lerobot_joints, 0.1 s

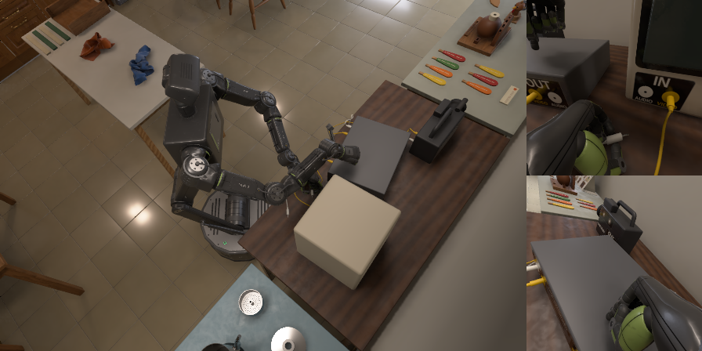R joints 62 11 -63 62 39 -58 50, 654 -16 125, -1 24 -97, 100 3 0, 0, tips 21 44 80, 17 47 124, 6 44 75, -10 41 66, -22 39 60. L joints 49 10 -92 79 7 -43 113, 476 -135 1, 1 -57 -82, -100 -2 0, 8, tips 17 -30 106, 18 -64 108, 6 -43 74, -10 -40 65, -21 -39 61. Torso joints 466. Base. Camera 445 -843 1501, -12 48 -87, 99 0 -14
{"right_j1.pos": 61.9, "right_j2.pos": 11.5, "right_j3.pos": -62.5, "right_j4.pos": 61.8, "right_j5.pos": 38.7, "right_j6.pos": -58.3, "right_j7.pos": 49.7, "right_grip.pos": 0, "right_thumb_x.pos": 21.1, "right_thumb_y.pos": 44.0, "right_thumb_z.pos": 80.2, "right_index_x.pos": 17.4, "right_index_y.pos": 46.8, "right_index_z.pos": 124.2, "right_middle_x.pos": 6.0, "right_middle_y.pos": 43.5, "right_middle_z.pos": 74.7, "right_ring_x.pos": -9.7, "right_ring_y.pos": 40.5, "right_ring_z.pos": 65.9, "right_little_x.pos": -21.9, "right_little_y.pos": 38.8, "right_little_z.pos": 60.1, "left_j1.pos": 49.5, "left_j2.pos": 9.7, "left_j3.pos": -91.6, "left_j4.pos": 79.2, "left_j5.pos": 7.0, "left_j6.pos": -43.2, "left_j7.pos": 112.7, "left_grip.pos": 8, "left_thumb_x.pos": 17.2, "left_thumb_y.pos": -30.4, "left_thumb_z.pos": 106.5, "left_index_x.pos": 17.6, "left_index_y.pos": -63.9, "left_index_z.pos": 107.8, "left_middle_x.pos": 6.3, "left_middle_y.pos": -43.2, "left_middle_z.pos": 74.1, "left_ring_x.pos": -9.6, "left_ring_y.pos": -39.9, "left_ring_z.pos": 65.5, "left_little_x.pos": -21.1, "left_little_y.pos": -38.9, "left_little_z.pos": 60.7, "t1.pos": 466.5, "forward.pos": 0.0, "left.pos": 0.0, "turn_left.pos": 0.0}

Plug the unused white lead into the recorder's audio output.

{"right_j1.pos": 61.9, "right_j2.pos": 11.4, "right_j3.pos": -62.5, "right_j4.pos": 61.7, "right_j5.pos": 38.8, "right_j6.pos": -58.2, "right_j7.pos": 49.6, "right_grip.pos": 0, "right_thumb_x.pos": 21.4, "right_thumb_y.pos": 44.5, "right_thumb_z.pos": 80.2, "right_index_x.pos": 17.0, "right_index_y.pos": 47.7, "right_index_z.pos": 124.6, "right_middle_x.pos": 6.0, "right_middle_y.pos": 43.9, "right_middle_z.pos": 74.8, "right_ring_x.pos": -9.7, "right_ring_y.pos": 40.6, "right_ring_z.pos": 65.8, "right_little_x.pos": -22.1, "right_little_y.pos": 38.4, "right_little_z.pos": 60.8, "left_j1.pos": 49.3, "left_j2.pos": 9.7, "left_j3.pos": -91.6, "left_j4.pos": 78.7, "left_j5.pos": 7.0, "left_j6.pos": -42.5, "left_j7.pos": 112.7, "left_grip.pos": 3, "left_thumb_x.pos": 17.2, "left_thumb_y.pos": -34.1, "left_thumb_z.pos": 106.6, "left_index_x.pos": 17.6, "left_index_y.pos": -58.9, "left_index_z.pos": 107.8, "left_middle_x.pos": 6.3, "left_middle_y.pos": -43.3, "left_middle_z.pos": 74.4, "left_ring_x.pos": -10.4, "left_ring_y.pos": -39.9, "left_ring_z.pos": 66.4, "left_little_x.pos": -21.2, "left_little_y.pos": -38.6, "left_little_z.pos": 59.5, "t1.pos": 466.4, "forward.pos": 0.0, "left.pos": -0.1, "turn_left.pos": 0.0}
